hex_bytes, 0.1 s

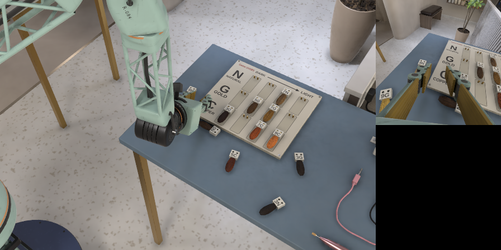R 1 1004 898, 31 57 76, 93 -1 -37, 40. Camera 1082, -3 78 62, 100 3 0

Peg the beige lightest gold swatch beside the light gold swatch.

7D06DE7C98AF80A78CC61
